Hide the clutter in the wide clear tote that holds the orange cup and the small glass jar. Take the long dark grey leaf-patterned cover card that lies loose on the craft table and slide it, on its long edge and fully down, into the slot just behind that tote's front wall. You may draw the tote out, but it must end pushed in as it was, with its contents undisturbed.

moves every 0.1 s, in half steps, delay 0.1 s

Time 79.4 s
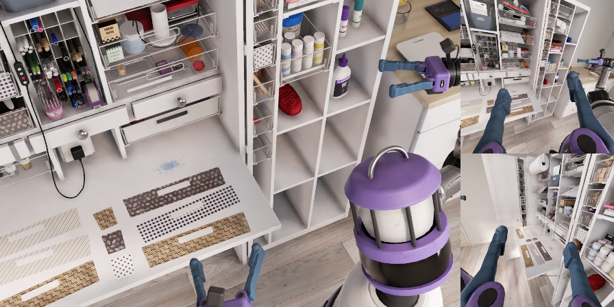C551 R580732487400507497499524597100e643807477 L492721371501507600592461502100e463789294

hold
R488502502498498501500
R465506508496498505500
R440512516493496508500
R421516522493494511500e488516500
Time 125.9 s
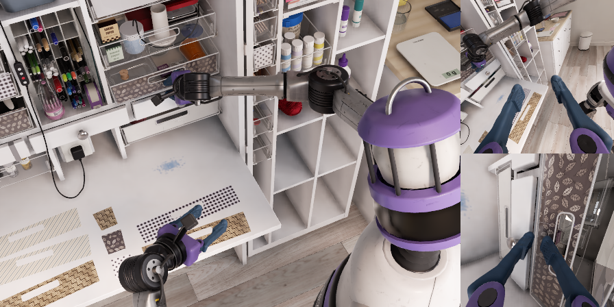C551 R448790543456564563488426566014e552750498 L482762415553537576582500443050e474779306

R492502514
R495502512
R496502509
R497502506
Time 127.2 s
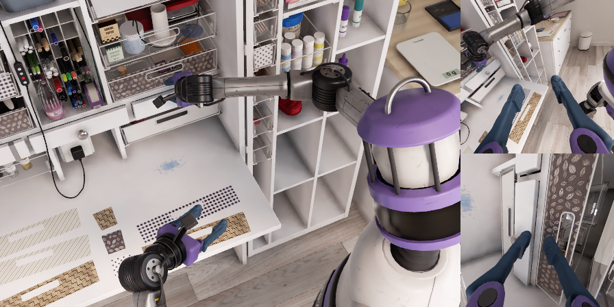C551 R451788536456563564488426566036e554750499 L482762415553537576582500443050e474779306

R533462428499500498540
R525468442497500499540
R517478461498500501538
R510488481
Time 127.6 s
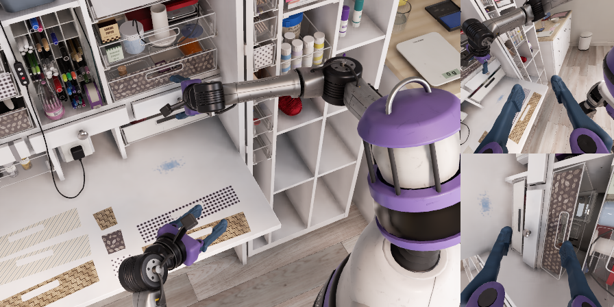C551 R457780522456564563488426566099e560748502 L482762415553537576582500443050e474779306

hold
R499500498
hold
hold
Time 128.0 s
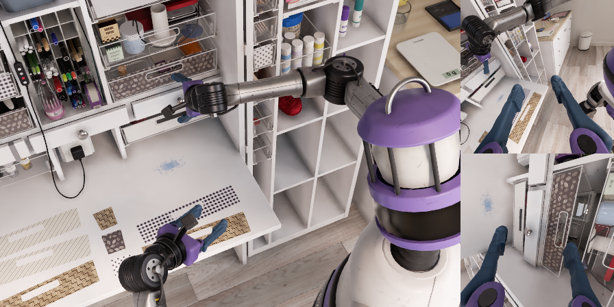C551 R458779521456564563488426566100e561747502 L482762415553537576582500443050e474779306

hold
hold
hold
hold
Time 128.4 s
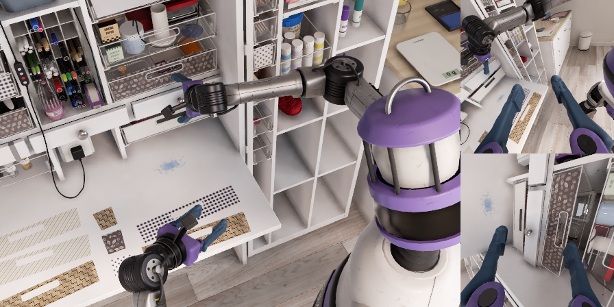C551 R458779521456564563488426566100e561747502 L482762415553537576582500443050e474779306

hold
hold
hold
hold
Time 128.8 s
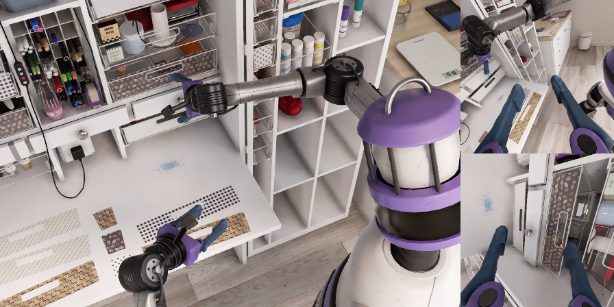C551 R458779521456564563488426566100e561747502 L482762415553537576582500443050e474779306

done
